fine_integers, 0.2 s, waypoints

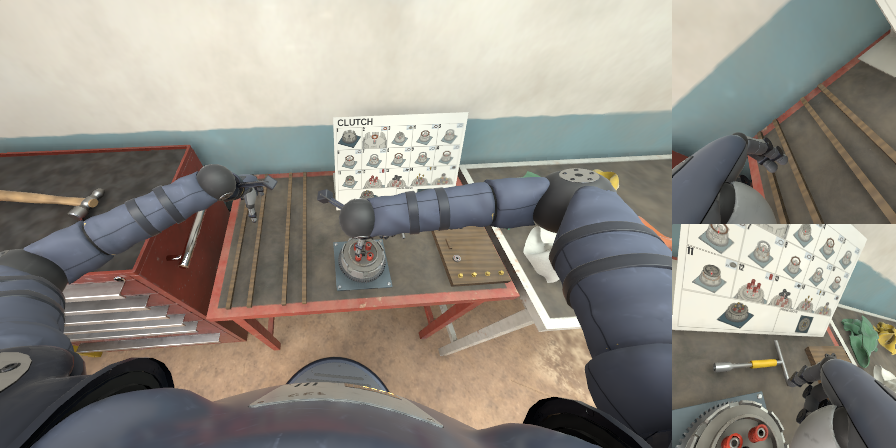R 478 -60 926, -2 1 -100, 82 -58 -2, 71, tips 15 -12 123, 15 105 124, 6 43 74, -10 40 66, -21 39 60. L 561 277 928, 0 0 -100, -99 -15 0, 84, tips 15 3 125, 24 -97 126, 6 -97 125, -10 -40 66, -22 -39 60. Base. Camera 123 7 1476, 58 5 -82, 8 -100 0
47753,-5993,92593,-27762,-14332,168,7079,1494,-1182,12313,1516,10462,12399,628,4333,7419,-1010,4050,6632,-2109,3883,6003,56055,27711,92789,23761,-20509,18,8443,1465,274,12453,2377,-9662,12555,626,-9676,12542,-994,-4032,6603,-2159,-3940,5962,0,0,0

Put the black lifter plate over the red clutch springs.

48991,-8488,93680,-27211,-15431,56,5269,1494,-82,12413,1516,8862,12199,607,4359,7372,-1014,4057,6628,-2091,3924,5985,56041,27668,92821,23765,-20513,17,8398,1470,219,12456,2368,-9585,12555,621,-9666,12540,-995,-4026,6565,-2153,-3937,5943,6,2,-3
